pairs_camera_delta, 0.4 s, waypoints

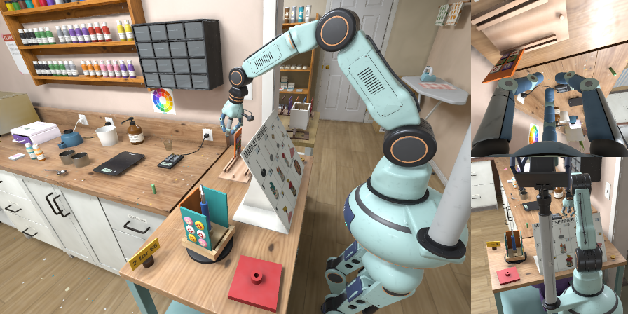R -32 -114 994, -22 76 61, -91 6 -40, 23, tips 0 -20 147, 17 10 146, -17 10 147. Base. Camera 603, -5 -87 -49

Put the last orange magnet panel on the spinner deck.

position x=+20 y=-26 z=+71 rotation rx=-8.1 ry=+23.7 rz=+6.3 grip=+1 thumb thumb_x=+0 thumb_y=+0 thumb_z=+0 index index_x=+1 index_y=+0 index_z=+1 middle middle_x=+0 middle_y=+0 middle_z=+0
